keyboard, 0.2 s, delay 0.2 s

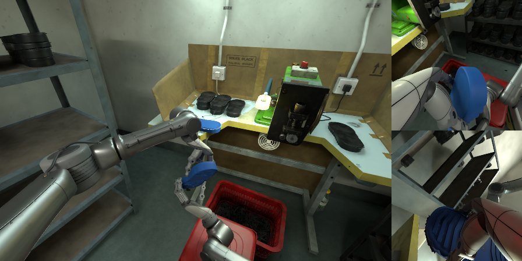R -23 598 521, -8 -40 91, -89 -38 -24, 104, tips 9 -12 132, 26 111 135, 7 108 135, -11 107 132. L 14 518 502, -18 89 -41, -83 -36 -43, 85, tips 10 0 134, 27 -102 137, 8 -102 136, -11 -47 60. Base. Head 0 32. Camera 1279, 0 54 84, 100 0 0

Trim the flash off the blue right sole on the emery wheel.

R> x14 L> x12 thumb 5 32 2 index 1 -10 -1 middle 1 -22 2
